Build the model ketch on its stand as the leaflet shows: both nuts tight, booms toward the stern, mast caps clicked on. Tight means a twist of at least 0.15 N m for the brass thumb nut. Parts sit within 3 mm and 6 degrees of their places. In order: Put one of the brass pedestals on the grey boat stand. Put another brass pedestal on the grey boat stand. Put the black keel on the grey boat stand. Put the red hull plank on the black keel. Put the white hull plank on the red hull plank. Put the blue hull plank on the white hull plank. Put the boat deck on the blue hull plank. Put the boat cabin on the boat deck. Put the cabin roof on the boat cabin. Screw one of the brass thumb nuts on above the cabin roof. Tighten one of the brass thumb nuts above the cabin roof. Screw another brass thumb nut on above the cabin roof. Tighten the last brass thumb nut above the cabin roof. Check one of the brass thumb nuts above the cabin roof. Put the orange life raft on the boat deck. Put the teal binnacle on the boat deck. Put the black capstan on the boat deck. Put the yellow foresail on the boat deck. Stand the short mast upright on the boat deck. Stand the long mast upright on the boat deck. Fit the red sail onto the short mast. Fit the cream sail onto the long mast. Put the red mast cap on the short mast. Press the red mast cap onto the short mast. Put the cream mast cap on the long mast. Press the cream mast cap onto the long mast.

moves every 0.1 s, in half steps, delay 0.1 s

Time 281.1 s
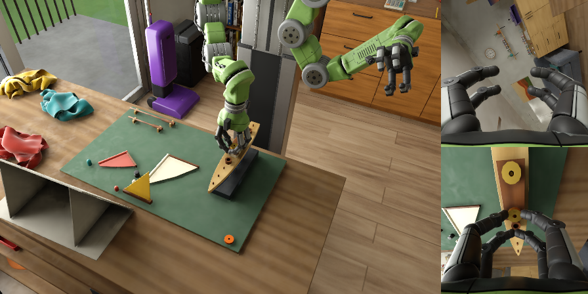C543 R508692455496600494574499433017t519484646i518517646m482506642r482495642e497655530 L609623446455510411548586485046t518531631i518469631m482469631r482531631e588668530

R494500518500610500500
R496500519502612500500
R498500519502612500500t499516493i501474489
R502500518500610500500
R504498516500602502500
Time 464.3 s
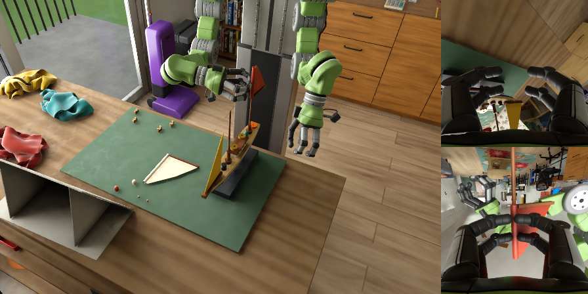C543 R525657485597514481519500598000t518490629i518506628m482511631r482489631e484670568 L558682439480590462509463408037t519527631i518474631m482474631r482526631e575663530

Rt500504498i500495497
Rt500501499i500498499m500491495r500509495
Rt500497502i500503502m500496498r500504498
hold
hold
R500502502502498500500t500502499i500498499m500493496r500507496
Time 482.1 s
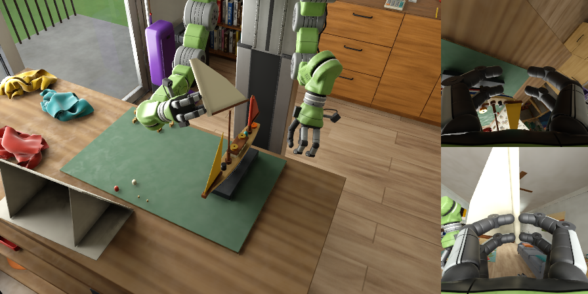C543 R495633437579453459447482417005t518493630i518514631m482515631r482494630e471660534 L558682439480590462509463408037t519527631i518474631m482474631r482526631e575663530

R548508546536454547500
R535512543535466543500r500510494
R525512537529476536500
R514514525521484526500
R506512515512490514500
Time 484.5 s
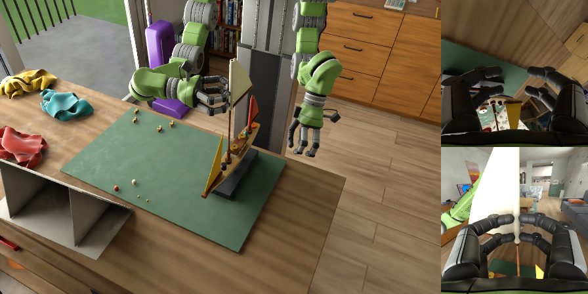C543 R507639449598500479479503402005t518493630i518514631m482515631r482493630e471658533 L558682439480590462509463408037t519527631i518474631m482474631r482526631e575663530

hold
hold
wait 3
R498498500500492500500
R498498500500486500500
R498498500500488500500
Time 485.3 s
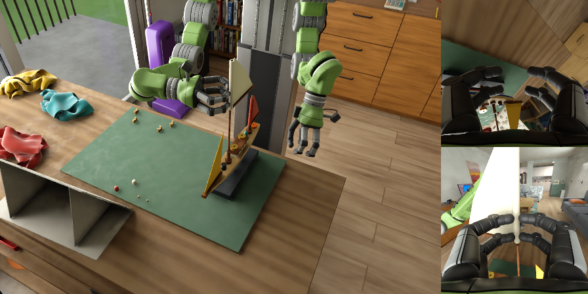C543 R507639449598500482482502402005t518493630i518514631m482515631r482493630e470656531 L558682439480590462509463408037t519527631i518474631m482474631r482526631e575663530

hold
hold
hold
hold
Ri500492496m500489492
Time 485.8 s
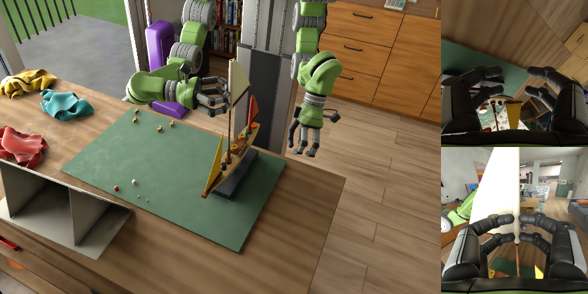C543 R507639449599500486486503401005t518493630i518514631m482515631r482493630e470655529 L558682439480590462509463408037t519527631i518474631m482474631r482526631e575663530

hold
hold
hold
hold
hold
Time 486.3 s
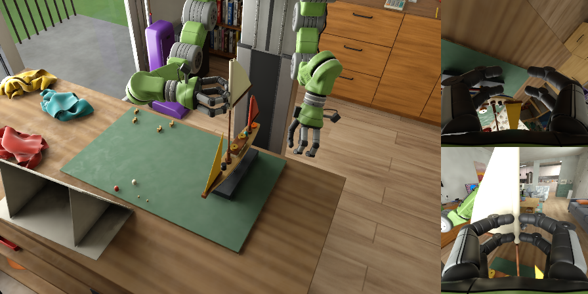C543 R507639449599500486486503401005t518493630i518514631m482515631r482493630e470655529 L558682439480590462509463408037t519527631i518474631m482474631r482526631e575663530

hold
R500498502498496500500
R500498502498492500500
hold
hold
hold
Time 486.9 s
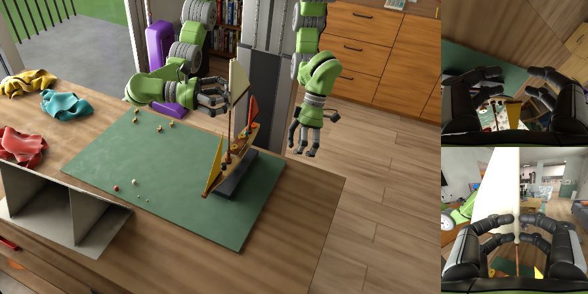C543 R507639449599500490490502401005t518493630i518514631m482515631r482493631e469654528 L558682439480590462509463408037t519527631i518474631m482474631r482526631e575663530

hold
hold
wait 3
R501502504500504498500
R501502506500506498500
R501504506
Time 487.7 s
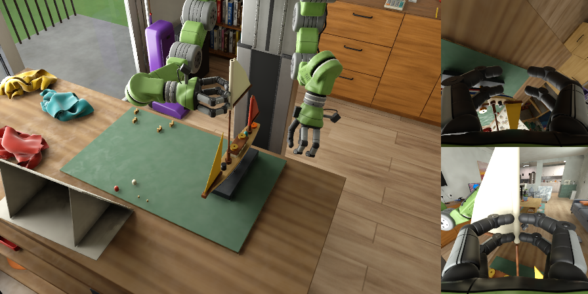C543 R507640449599500487487502401005t518493630i518514631m482515631r482493631e470655529 L558682439480590462509463408037t519527631i518474631m482474631r482526631e575663530

R501506504
R500508502
R499508502
R499506502
R500506502
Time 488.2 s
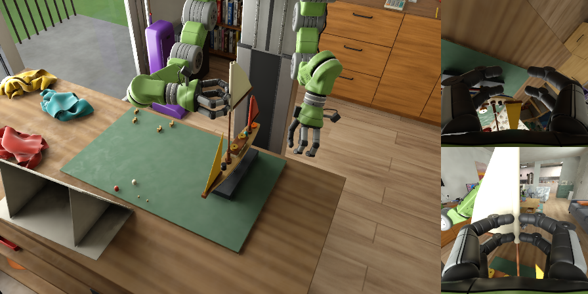C543 R507641449599499487487502401005t518493630i518514631m482515631r482493631e470655530 L558682439480590462509463408037t519527631i518474631m482474631r482526631e575663530

hold
hold
hold
hold
Rt500506495i500492497m500489493r500511493
hold
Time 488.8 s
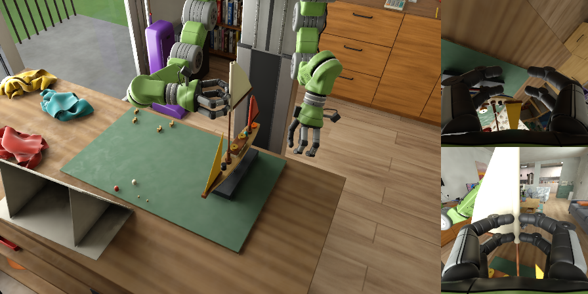C543 R507641449599499487487501401005t518493630i518514631m482515631r482493631e470655529 L558682439480590462509463408037t519527631i518474631m482474631r482526631e575663530

hold
hold
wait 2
R500500502
R500494502
R500486502
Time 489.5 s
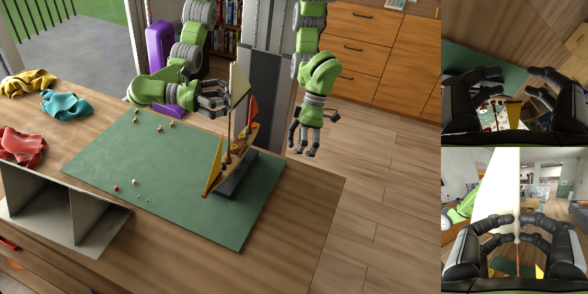C543 R507641449599500487487502401005t518493630i518514631m482515631r482493630e470655529 L558682439480590462509463408037t519527631i518474631m482474631r482526631e575663530

R499482504
R499486504
hold
hold
hold
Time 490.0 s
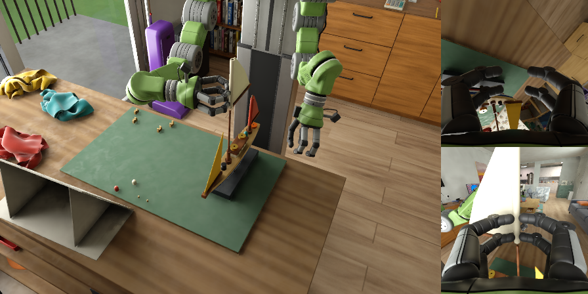C543 R507639449599499487487502401005t518493630i518514631m482515631r482493630e470655529 L558682439480590462509463408037t519527631i518474631m482474631r482526631e575663530

hold
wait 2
R501502504500506498500
R499508502500510498500
R499508502
R500506502
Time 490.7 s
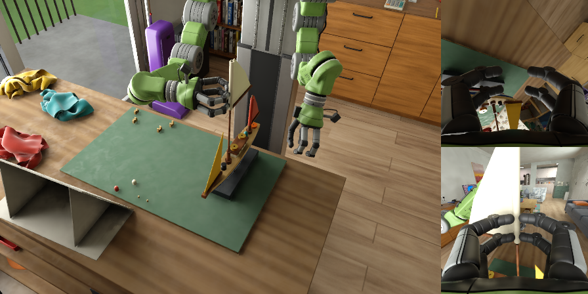C543 R507640449598499483483502402005t518493630i518514631m482515631r482493630e470657532 L558682439480590462509463408037t519527631i518474631m482474631r482526631e575663530

R500506502
R500504502
hold
hold
hold
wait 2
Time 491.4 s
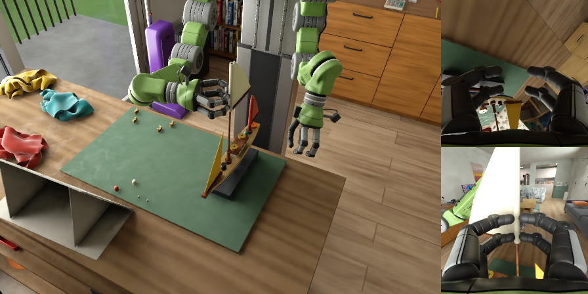C543 R507641449598499483483502402005t518493630i518514631m482515631r482493630e470657532 L558682439480590462509463408037t519527631i518474631m482474631r482526631e575663530

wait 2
R499502504
R499504504
R499504504
R500504502
hold
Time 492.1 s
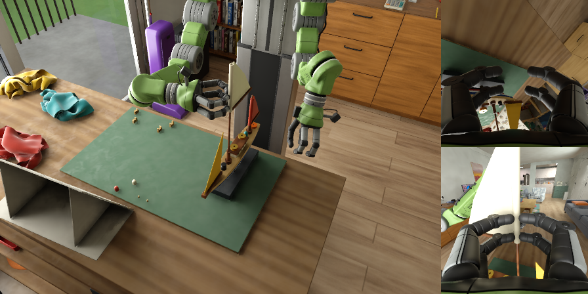C543 R507642449598499483483502402005t518493630i518514631m482515631r482493630e470657532 L558682439480590462509463408037t519527631i518474631m482474631r482526631e575663530

hold
hold
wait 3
R499508504
R501518504498498500500
R501528506498496500500
